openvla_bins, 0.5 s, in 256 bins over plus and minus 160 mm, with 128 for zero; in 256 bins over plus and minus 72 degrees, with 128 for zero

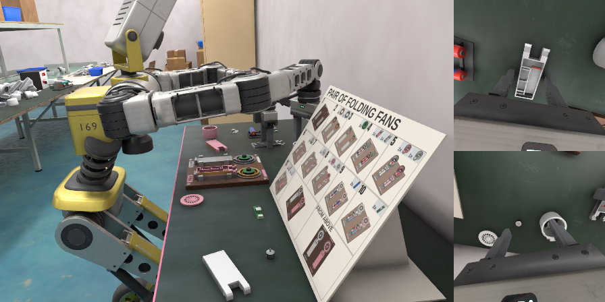R 246 -34 1063, 5 94 33, -49 -26 83, 78. L 142 -31 1239, 5 94 33, 17 32 -93, 60. Base. Camera 1155, -5 -94 -33

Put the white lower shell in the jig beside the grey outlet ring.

128 128 128 128 128 128 181 128 129 128 128 128 128 77 128 128 128
